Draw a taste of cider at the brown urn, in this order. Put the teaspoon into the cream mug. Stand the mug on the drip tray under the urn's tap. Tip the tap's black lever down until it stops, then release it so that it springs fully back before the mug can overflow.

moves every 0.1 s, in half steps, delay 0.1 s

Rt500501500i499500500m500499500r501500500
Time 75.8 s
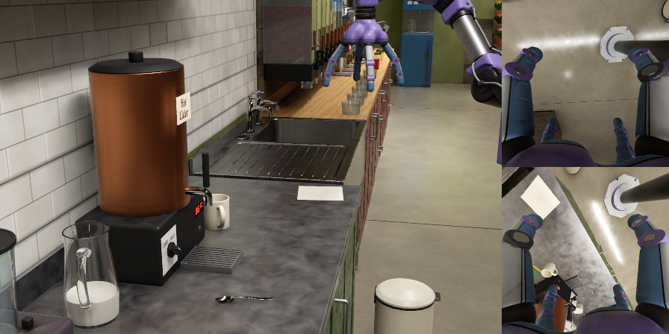C515 R584565721500600500502500400196t500390679i609500679m500609679r391500679 L687565548500600500455500589195t500610679i610500679m500390679r390500679

R495504497497500500500t500512500i488500500m500488500r512500500
R487508490494498499500
R472516481487496497500t500510499i489500499m500489499r511500499
R458524470479496496500t500506499i490500499m500490499r510500499
R440536458470498498500t500505500i489500500m500489500r511500500
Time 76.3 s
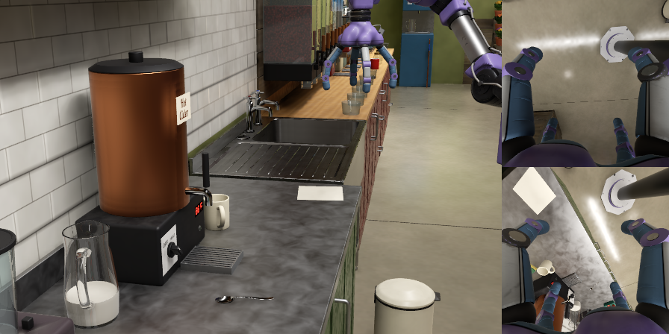C515 R579569716502600491504491401170t500405679i594500679m500594679r406500679 L688565548500600500455500589195t500610679i610500679m500390679r390500679

R424546448463498499500t500506500i488500500m500488500r512500500
R414556441456500497500t500507500i487500500m500487500r513500500
R410562437451504496500t500508500i488500500m500488500r512500500
R412562435449508497500t500508500i488500500m500488500r512500500
R417560436449512497500t500509500i488500500m500488500r512500500
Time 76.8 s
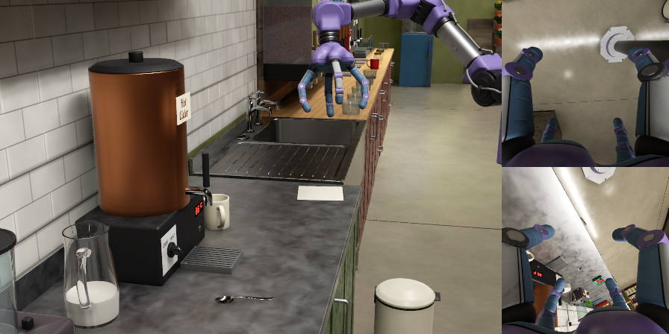C515 R557583699505588452501452412140t500416679i575500679m500575679r425500679 L687565548500600500455500589195t500610679i610500679m500390679r390500679

R427558435449516497500t500509500i488500500m500488500r512500500
R437554438450518499500t500510500i488500500m500488500r512500500
R446548443452520501500t500510500i488500500m500488500r512500500
R454546447453522499500t500511500i488500500m500488500r512500500
R461546455456524500500t500512500i488500500m500488500r512500500
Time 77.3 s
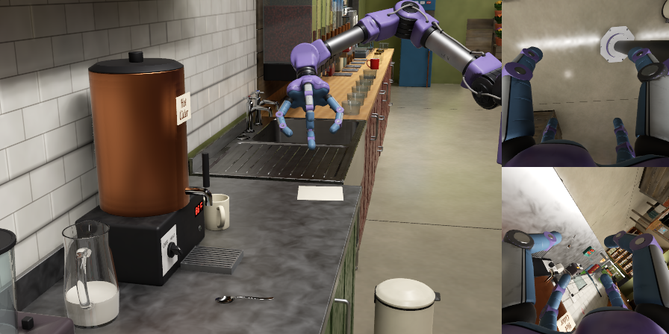C515 R540596682497559419488419442106t500432679i557500679m500557679r443500679 L688565548500600500455500589195t500610679i610500679m500390679r390500679

R465544464459530500500t500512500i488500500m500488500r512500500
R470546476460536499500t500512500i488500500m500488500r512500500
R473550489463540499500t500512500i488500500m500488500r512500500
R478556502469542497500t500512500i488500500m500488500r512500500
R486558509472544494500t500512500i488500500m500488500r512500500
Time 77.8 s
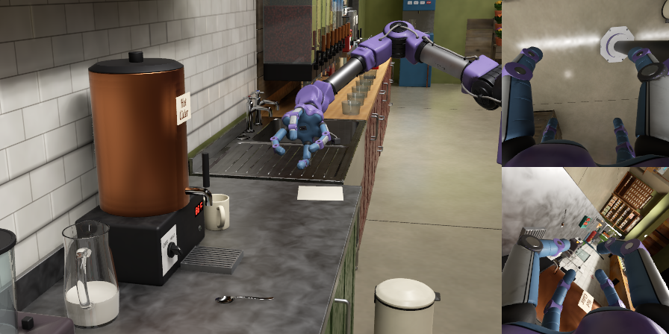C515 R531608676470529409474406479068t500451679i539500679m500539679r461500679 L687565548500600500455500589195t500610679i610500679m500390679r390500679

R493552511477542493500t500512500i488500500m500488500r513500500
R498542507482534494500t500512500i494500500m500494500r506500500
R500534503485530494500t500512500i494500500m500494500r506500500
R502530499487526493500t500509500i499500499m500499499r502500499
R501522494489522493500t500505497i487500495m500487495r513500495
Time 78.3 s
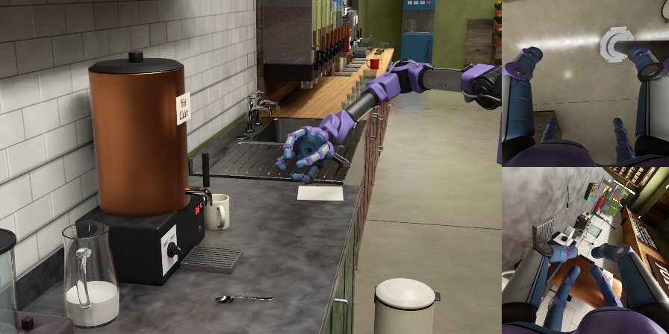C515 R529619678444517419465406505038t500470679i528500679m500528679r473500679 L688565548500600500455500589195t500610679i610500679m500390679r390500679

R497514493491520495500t500503500i498500500m500498500r501500500
R495512491489520496500t500507497i490500495m500490495r510500495
R492510491489520496500t500517492i479500487m500479487r521500487
R490506485488520494500t500501499i498500499m500498499r502500499
R488504479489520493500t500504498i494500497m500493497r506500497
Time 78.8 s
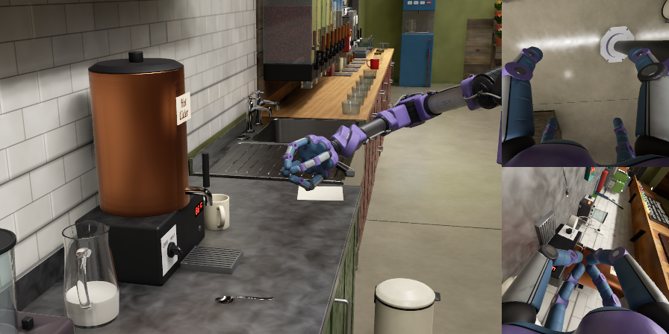C515 R527622676430512429463409521009t500483673i511499671m500512671r489499671 L688565548500600500455500589195t500610679i610500679m500390679r390500679

R485502476489520493500t500491506i515501508m500514508r485501508
R480500475487520493500
R476498473485522491500
R475498472487522490500
R472498466487522487500
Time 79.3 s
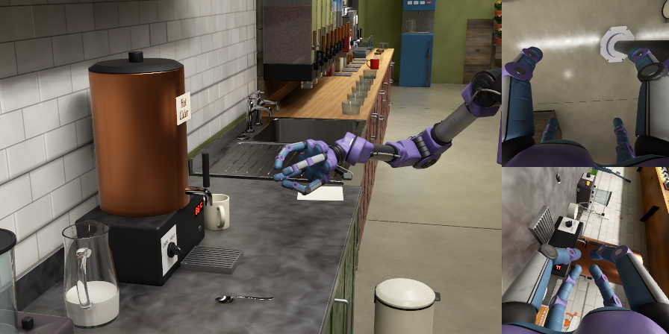C515 R521621669419510442462416539031t500474679i525500679m500525679r475500679 L688565548500600500455500589195t500610679i610500679m500390679r390500679

R471498461489520486500
R469500456489520486500
R468504448489518483500
R468508438491516479500
R469510430491516476500
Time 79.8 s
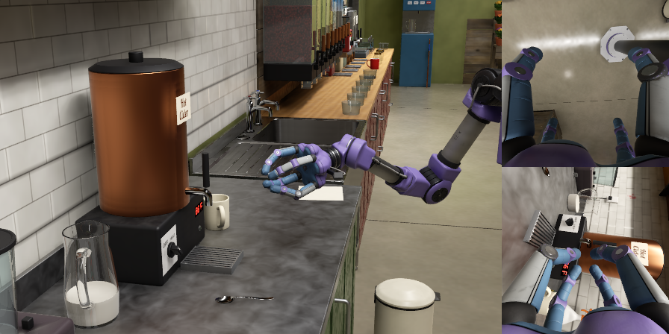C515 R512622657413518455457427554032t500474679i526500679m500525679r474500679 L688565548500600500455500589195t500610679i610500679m500390679r390500679

R469516414494514474500
R469524399497510471500
R472530386502506470500
R477534380505500471500
R483542377509496472500
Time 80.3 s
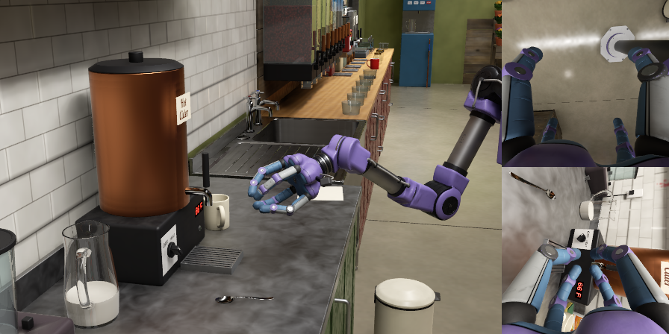C515 R505630629417540461444441558032t500474679i526500679m500525679r474500679 L688565548500600500455500589195t500610679i610500679m500390679r390500679

R487550382514494473500
R492556391518490475500
R493560400518488478500
R497560420518490481500
R501554438516490482500
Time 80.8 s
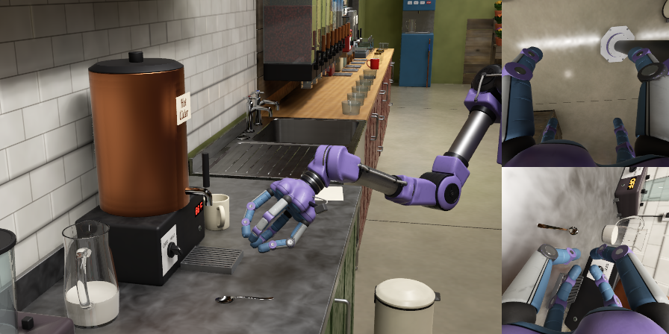C515 R503645600431562463428447544032t500474679i526500679m500525679r474500679 L687565548500600500455500589195t500610679i610500679m500390679r390500679

R501540460513492487500
R502526477507494492500
R501514489505496496500
R500506497
R500502500500500500500
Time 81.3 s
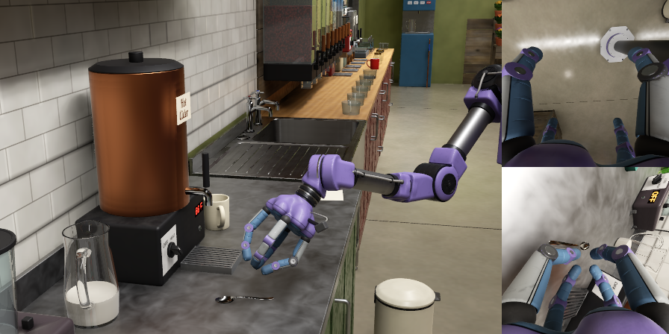C515 R504652593438570464422449536032t500474679i526500679m500525679r474500679 L687565548500600500455500589195t500610679i610500679m500390679r390500679

hold
R498500501t500501500i499500500m500499500r501500500
R489508496500504500500t500503499i496500498m500495498r505500498
R477516488500506500500t500501500i499500500m500499500r501500500
R465524479500508500500
R457532476500512500500
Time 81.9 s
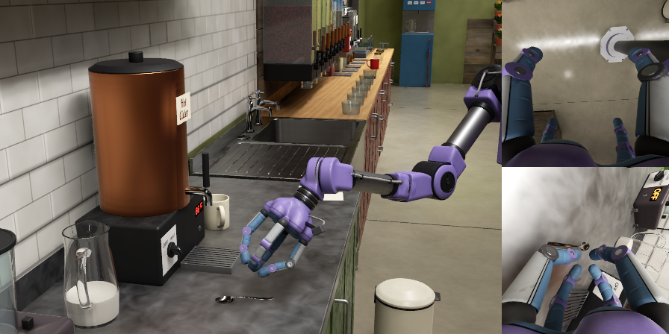C515 R500654592437570466423449539028t500476678i524500678m500523678r477500678 L688565548500600500455500589195t500610679i610500679m500390679r390500679

R457536476500510500500
R468538480500506500500m500501500
R478540489498504501500
R488538494
R495530497
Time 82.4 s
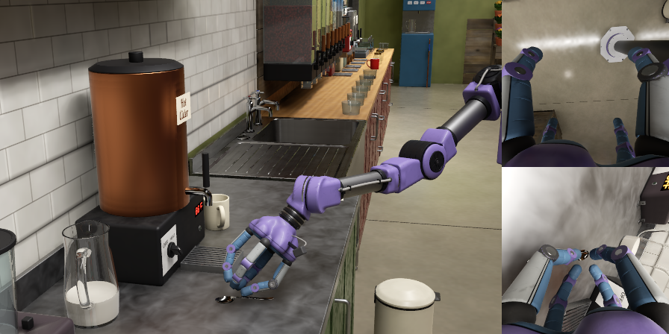C515 R491664587434569471426449544030t500475679i525500679m500525679r476500679 L688565548500600500455500589195t500610679i610500679m500390679r390500679

R499518498
R500510500
R500506500
hold
hold
